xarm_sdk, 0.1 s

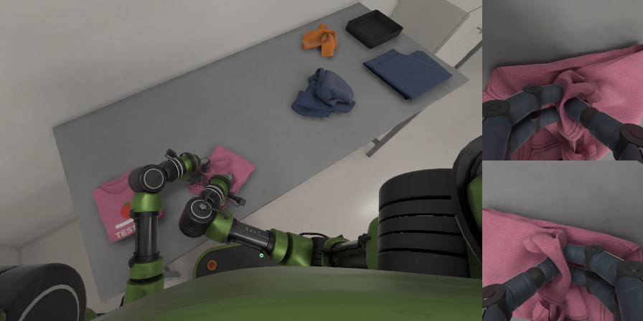R 347 -9 47, 29 -20 -94, -78 52 -35, 2, tips 0 -10 143, 12 9 144, -12 9 145. L 423 66 49, 19 -29 -94, 51 -79 34, 0, tips 0 9 142, 12 -7 144, -12 -8 144. Base. Camera 93 -11 772, 44 -8 -90, -18 -98 0
right.set_servo_cartesian([346.7, -9.4, 46.6, -159.3, 0.1, -124.0])
right.set_gripper_position(10)
right.move_thumb(0.0, -9.7, 142.7)
right.move_index(11.5, 8.9, 144.3)
right.move_middle(-11.5, 9.0, 144.7)
left.set_servo_cartesian([422.8, 66.5, 48.9, 159.9, -0.3, 33.0])
left.set_gripper_position(0)
left.move_thumb(0.0, 9.3, 142.3)
left.move_index(11.5, -7.2, 143.6)
left.move_middle(-11.5, -7.9, 143.6)
base.move(0.0, 0.0, 0.0)

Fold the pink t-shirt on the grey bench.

right.set_servo_cartesian([345.6, -8.8, 46.1, -159.3, 0.1, -124.0])
right.set_gripper_position(0)
right.move_thumb(0.0, 1.3, 137.7)
right.move_index(11.5, 0.9, 141.3)
right.move_middle(-11.5, 1.0, 141.7)
left.set_servo_cartesian([421.7, 67.1, 48.3, 159.9, -0.3, 33.0])
left.move_thumb(0.0, -1.7, 138.3)
left.move_index(11.5, -1.2, 141.6)
left.move_middle(-11.5, -0.9, 141.6)
base.move(0.1, -0.2, 0.0)
